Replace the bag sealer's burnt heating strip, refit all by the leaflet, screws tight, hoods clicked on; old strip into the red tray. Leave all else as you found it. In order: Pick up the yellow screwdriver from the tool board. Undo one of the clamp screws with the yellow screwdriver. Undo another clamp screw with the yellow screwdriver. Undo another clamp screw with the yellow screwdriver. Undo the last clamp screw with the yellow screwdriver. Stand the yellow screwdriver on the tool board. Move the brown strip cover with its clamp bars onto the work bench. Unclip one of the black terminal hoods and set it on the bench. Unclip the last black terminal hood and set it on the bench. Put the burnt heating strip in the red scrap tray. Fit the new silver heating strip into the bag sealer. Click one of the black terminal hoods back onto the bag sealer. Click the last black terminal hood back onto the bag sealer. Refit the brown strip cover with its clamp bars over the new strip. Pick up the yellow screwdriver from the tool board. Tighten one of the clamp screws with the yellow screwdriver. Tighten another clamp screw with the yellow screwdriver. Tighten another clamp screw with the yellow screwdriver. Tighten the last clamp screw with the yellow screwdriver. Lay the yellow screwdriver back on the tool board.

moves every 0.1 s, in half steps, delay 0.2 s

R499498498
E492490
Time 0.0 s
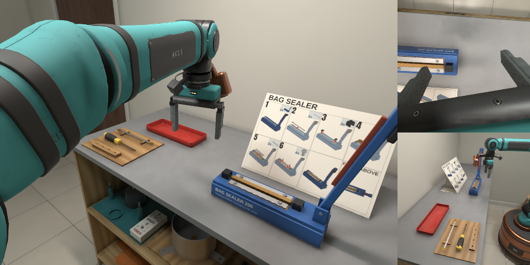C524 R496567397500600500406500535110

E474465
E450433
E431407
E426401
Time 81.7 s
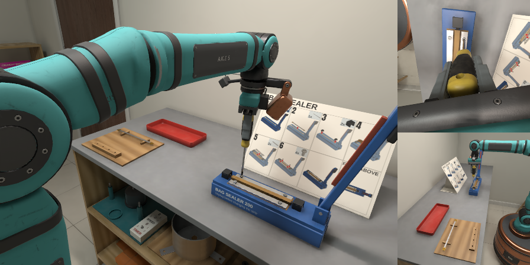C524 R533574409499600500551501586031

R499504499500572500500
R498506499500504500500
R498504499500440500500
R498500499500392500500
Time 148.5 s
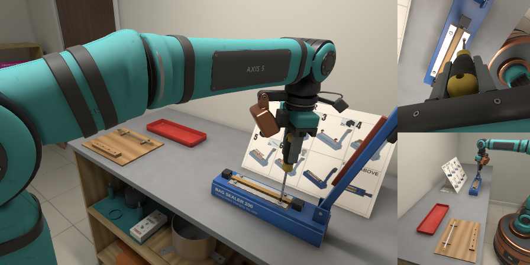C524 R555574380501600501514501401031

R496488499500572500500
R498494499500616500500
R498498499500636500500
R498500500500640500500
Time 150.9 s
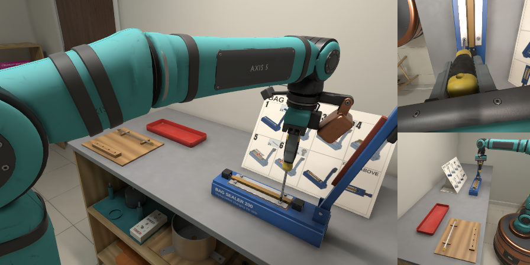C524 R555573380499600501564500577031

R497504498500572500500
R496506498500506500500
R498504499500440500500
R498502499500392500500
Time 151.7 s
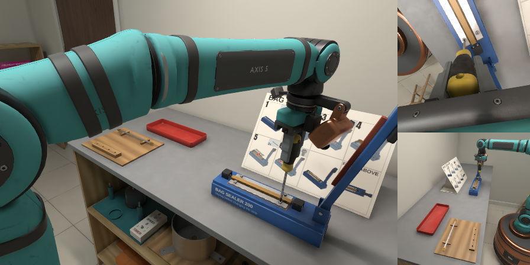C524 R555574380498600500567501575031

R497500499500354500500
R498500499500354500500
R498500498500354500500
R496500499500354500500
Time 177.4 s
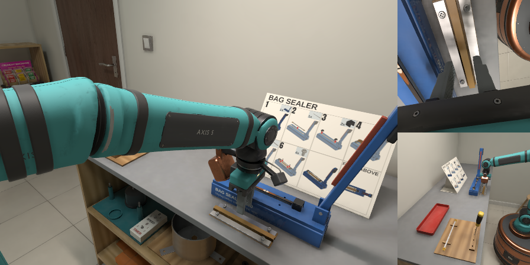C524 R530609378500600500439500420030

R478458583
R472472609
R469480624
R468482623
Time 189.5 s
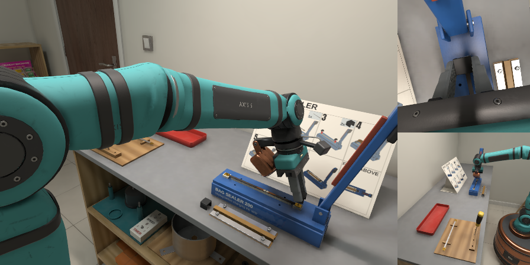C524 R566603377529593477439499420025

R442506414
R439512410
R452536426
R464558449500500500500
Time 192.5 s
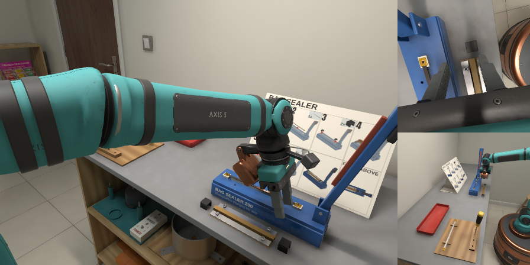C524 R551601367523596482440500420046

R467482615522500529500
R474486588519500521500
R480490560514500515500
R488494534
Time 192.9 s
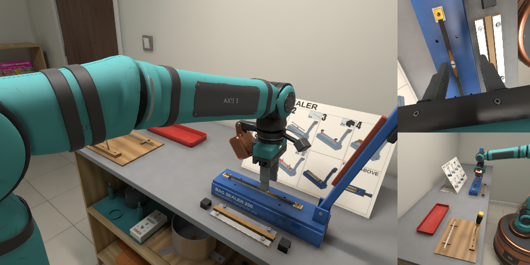C524 R545598389505600496440500420046

hold
hold
hold
hold
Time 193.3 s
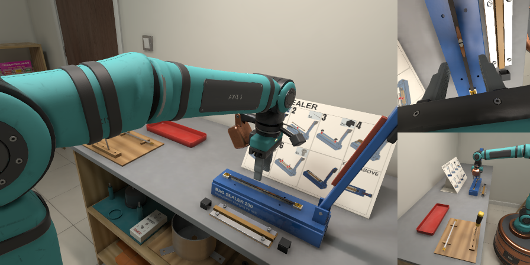C524 R544597395501600500440500420046

R499508498
R499520498
R499540498
R499554498
R499556498
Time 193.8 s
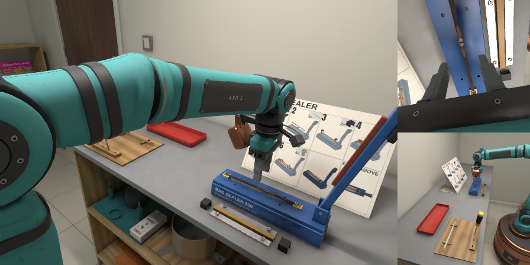C524 R544599395500600500440500420046

R499548498
R497534500
R497520500
R497510500
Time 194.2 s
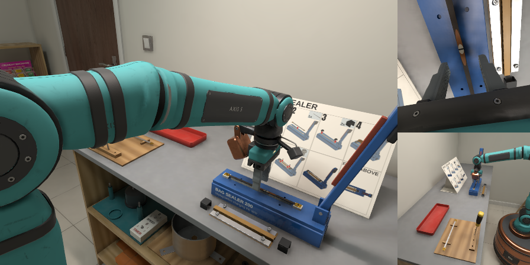C524 R544608395500600500439500420046

hold
hold
R499498498500500500460
R499498498500500500460
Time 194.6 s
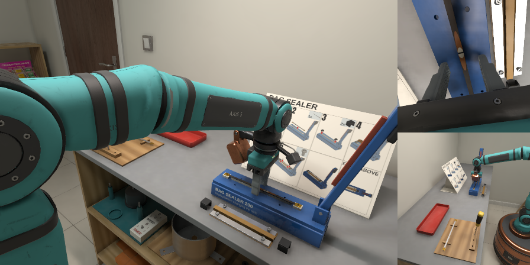C524 R544610395500600500439500420046

R499498498500500500466
hold
hold
hold
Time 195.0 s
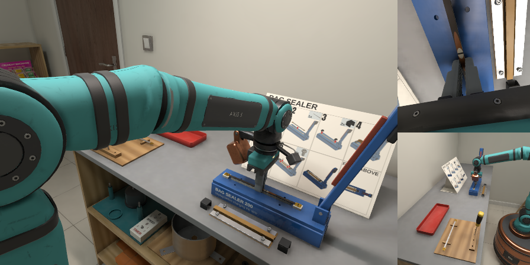C524 R544610395500600500440500420007

R497490500
R497480500
R497464500
R497450500
R492444509
R483448523
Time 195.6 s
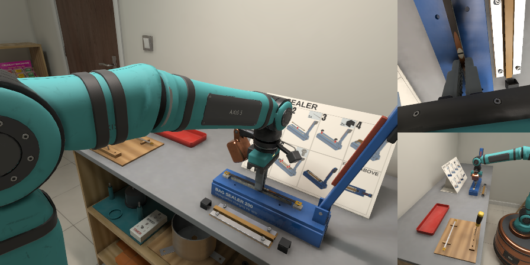C524 R544607395500600500440500420007

R468464550
R453480576
R438492603
R425496623501500502500
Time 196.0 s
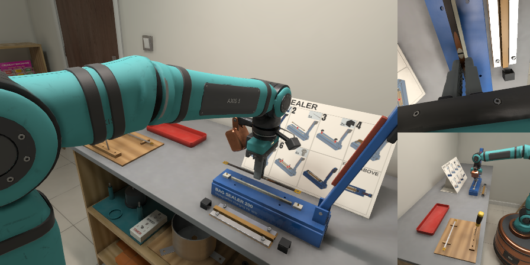C524 R541600400500600500439500420007

R419498632
R416500637
R416498637
R414498638
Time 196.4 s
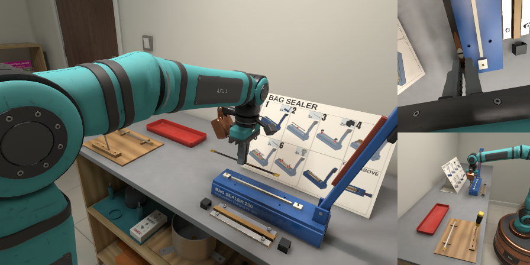C524 R530599419500600500439500420007

R416498637
R417498639
R417498639
R416498637
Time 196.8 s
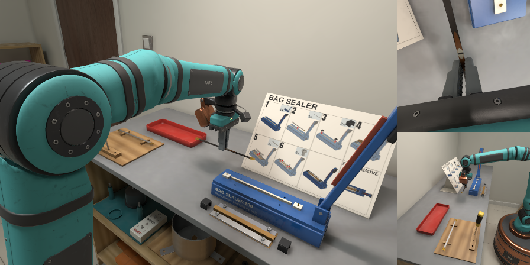C524 R517599441500600500439500421007

R416498637
R416498637
R417498639
R417498639501502502500
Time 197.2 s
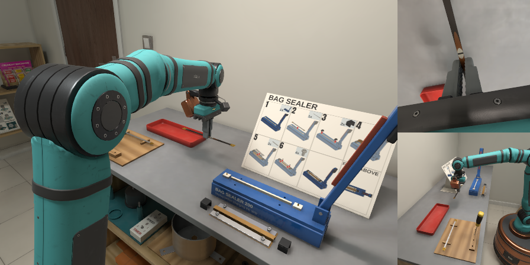C524 R503599464500600500439500421007

R417498639
R416498637
R417500638
R419498634
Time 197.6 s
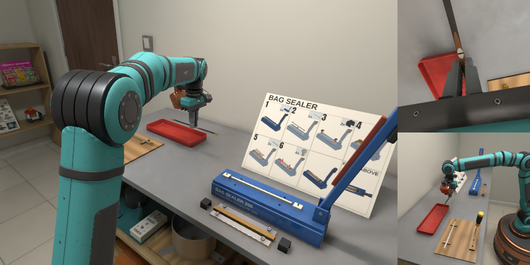C524 R490599486500600500439500421007

R426500626
R434498610
R450498585
R466498557
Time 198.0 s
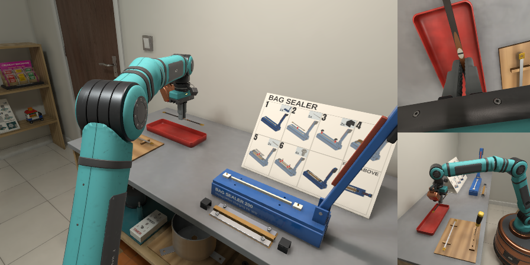C524 R477599508500600500439500421007

R481496530
R491496512
hold
hold
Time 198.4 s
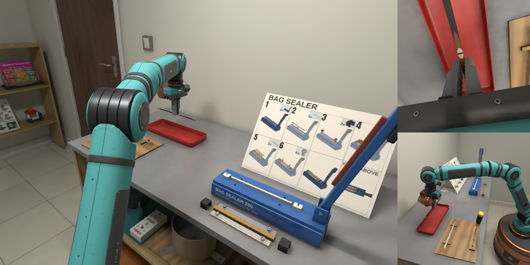C524 R471599518500600500439500421007

hold
hold
hold
R505496496
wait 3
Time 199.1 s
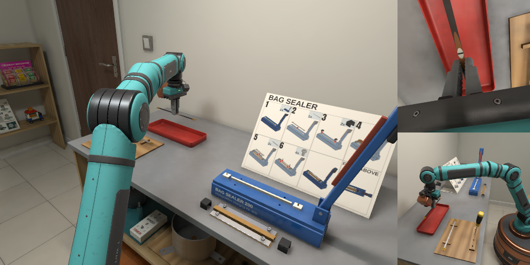C524 R471599518500600500439500421007

hold
R500506497
R500516497
R500536497
R502554499
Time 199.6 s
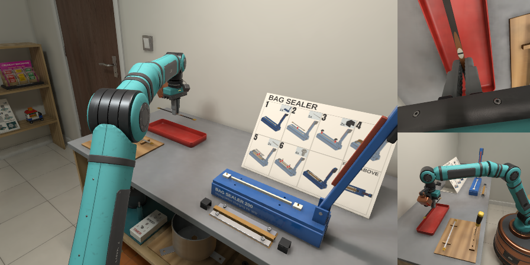C524 R471600518500600500439500421007

R502570499
R500580500
R500578500
R499574498
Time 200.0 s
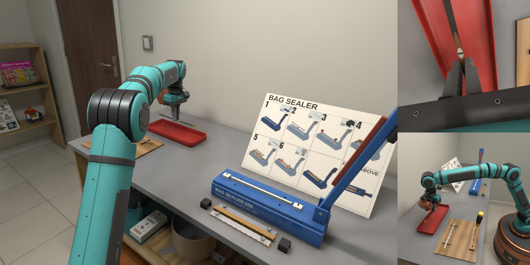C524 R472611518500600500439500421007

R500562497
R500548497
R502534499
R502520499
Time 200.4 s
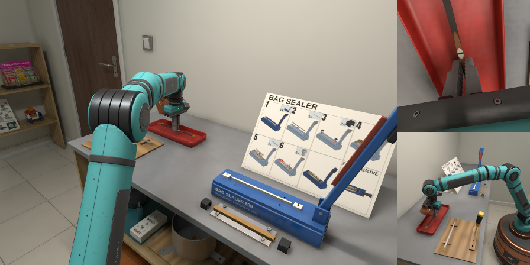C524 R471622518500600500439500421007

R500512497500498500500
R500502497500498500519
R500498497
hold
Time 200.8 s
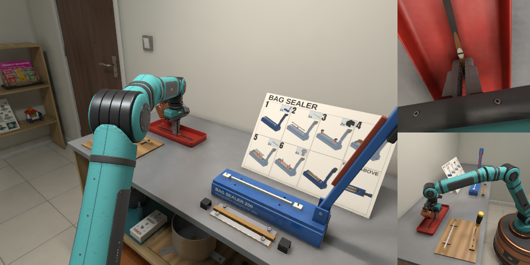C524 R471626518500600500439500421010

hold
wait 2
R502478499
R502458499
R500428497
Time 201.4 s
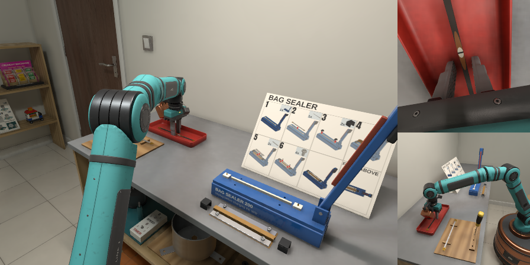C524 R471625518500600500439500420026

R499412496
R491412494
R479428489
R453454481
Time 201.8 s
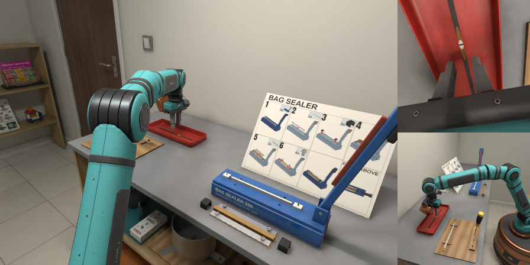C524 R471615518500600500439500420026

R425476471500500500514
R394488460500498500500
R371494453
R359496449500498500500
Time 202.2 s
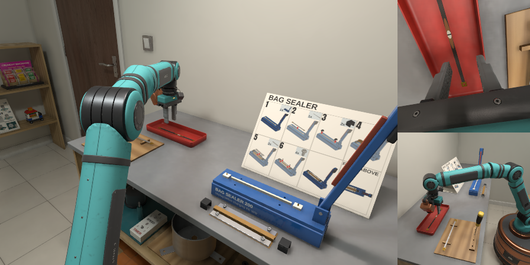C524 R461608515500600500440500420040

R357496450500498500500
R367498452500498500500
R383496457
R412496465501498502500
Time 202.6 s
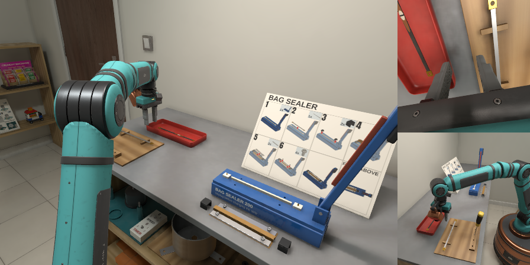C524 R438608507500600500441500420040

R439496475
R467496485
hold
hold
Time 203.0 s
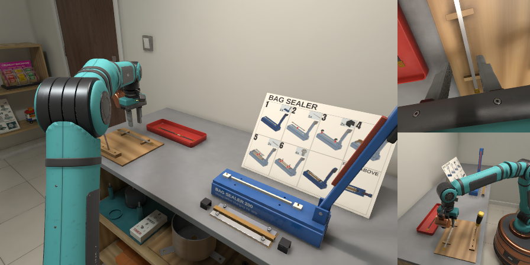C524 R426607502500600501441501419040

hold
hold
R500508497
R500522497
R500544497
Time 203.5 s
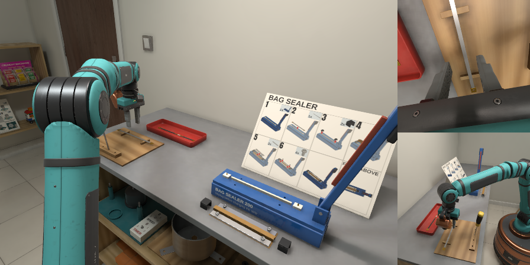C524 R425608502500600500441500419040

R502560499
R503564498
R502558496
R502540496
